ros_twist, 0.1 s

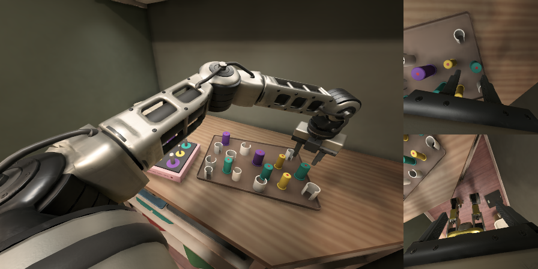R 317 -126 270, 0 0 -100, 0 -100 0, 110. L 595 44 113, 25 0 -97, -3 -100 -1, 46. Base. Head 44 34. Camera 104 61 434, 60 58 -56, 70 -72 0

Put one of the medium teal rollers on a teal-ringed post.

right_twist: {linear: {x: 0.000, y: 0.000, z: 0.000}, angular: {x: 0.00, y: 0.00, z: 0.00}}
right_gripper: {position: 0.110}
left_twist: {linear: {x: 0.018, y: -0.033, z: -0.044}, angular: {x: 0.00, y: 0.00, z: 0.00}}
left_gripper: {position: 0.046}
cmd_vel: {linear: {x: 0.000, y: 0.000}, angular: {z: 0.00}}
head: {pan: 0.00, tilt: 0.00}
